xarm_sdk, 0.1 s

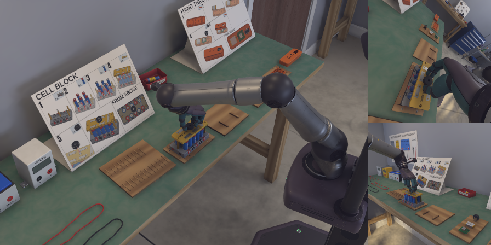R 537 73 97, 1 0 -100, -38 -92 0, 29, tips 15 25 124, 24 69 125, 6 68 125, -10 43 56, -22 42 51. Base. Camera 24 1193 1235, 32 -67 -68, -89 -45 2
arm.set_servo_cartesian([537.4, 73.3, 96.9, 179.9, -0.5, -22.4])
arm.set_gripper_position(252)
arm.move_thumb(14.8, 24.6, 124.3)
arm.move_index(23.6, 68.5, 124.7)
arm.move_middle(6.1, 67.6, 125.0)
arm.move_ring(-10.0, 43.1, 55.7)
arm.move_little(-21.9, 41.8, 51.2)
base.move(0.0, 0.0, 0.0)

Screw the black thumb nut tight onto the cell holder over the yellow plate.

arm.set_servo_cartesian([536.1, 73.4, 96.3, 180.0, 0.3, 10.6])
arm.set_gripper_position(325)
arm.move_thumb(15.2, 20.6, 124.3)
arm.move_index(23.6, 71.5, 124.7)
arm.move_middle(6.1, 72.7, 125.1)
arm.move_ring(-10.0, 41.1, 61.7)
arm.move_little(-21.9, 41.8, 54.2)
